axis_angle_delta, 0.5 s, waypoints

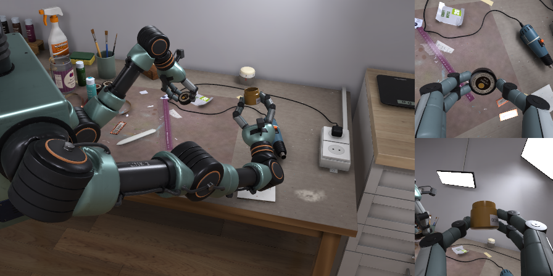R 700 88 987, 36 82 44, 87 -47 17, 36, tips 0 -27 145, 12 27 147, -12 26 147. L 588 281 932, 46 6 -89, 43 -89 16, 38, tips 0 28 145, 12 -28 146, -12 -27 146. Camera -9 -773 1627, 45 69 -57, 85 -52 4

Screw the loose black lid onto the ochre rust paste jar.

right position: 0.1 0.0 0.0; gripper: 2.2; thumb: 0.0 2.4 -0.9; index: 0.0 -2.0 -0.6; middle: 0.0 -1.9 -0.6
left position: 8.5 -5.8 6.6; rotation: -0.84 0.26 -0.48 10.8; gripper: 2.4; thumb: 0.0 -1.5 -0.5; index: 0.0 1.2 -0.3; middle: 0.0 1.2 -0.3
